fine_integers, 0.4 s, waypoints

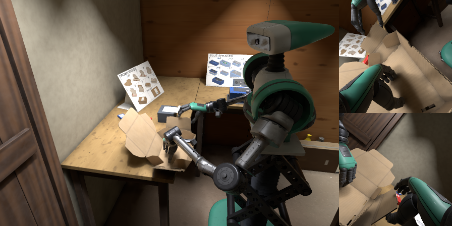R 414 -171 927, 62 7 -78, 78 10 62, 66, tips 14 6 124, 21 87 125, 4 86 125, -12 88 122, -27 89 109. L 457 49 820, 19 6 -98, -7 100 5, 57, tips 15 -12 125, 21 -85 125, 4 -82 125, -12 -82 122, -27 -85 109. Base. Camera 262 979 1572, 18 -87 -46, -98 -20 -1
41363,-17088,92685,17266,19557,6796,6579,1401,596,12418,2094,8702,12516,427,8648,12542,-1237,8755,12198,-2735,8944,10904,45709,4889,82042,-913,29452,759,5683,1487,-1164,12452,2065,-8500,12529,420,-8194,12544,-1245,-8246,12153,-2720,-8470,10891,0,0,0

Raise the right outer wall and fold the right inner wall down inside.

41410,-9939,94425,17281,19614,6753,6351,1568,812,12466,2091,8651,12533,427,8663,12545,-1240,8770,12196,-2732,8933,10908,45629,5040,81151,-917,29499,1109,5957,1451,-1188,12450,2273,-8971,12619,418,-8221,12542,-1247,-8231,12151,-2719,-8524,10889,-2,16,1
